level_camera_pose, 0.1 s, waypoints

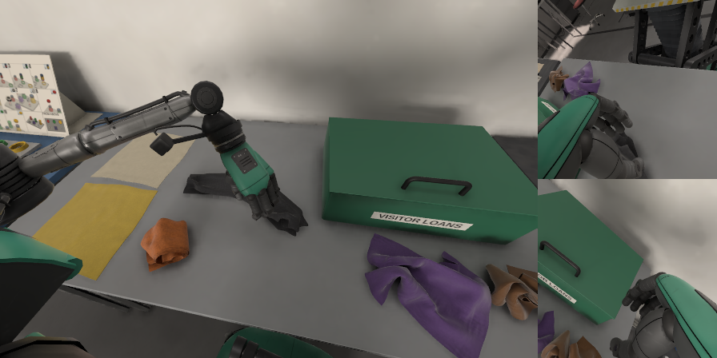R 472 195 141, 0 100 0, 11 0 99, 47, tips 15 16 124, 21 78 125, 4 78 125, -13 78 122, -27 80 109. L -62 363 256, -7 99 7, -68 -10 73, 44, tips 15 -18 124, 21 -77 125, 4 -77 125, -13 -77 121, -27 -79 109. Base. Head 19 40. Camera 479, -3 74 67, 100 5 0
R618549285500600500511500599047t500500500i500500500m500500500r500500500l500500500 L485591314493599507432490573044t500500500i500500500m500500500r500500500l500500500 B500500500 E500500

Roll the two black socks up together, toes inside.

L497595314494600507432490573045i501499500 E498500
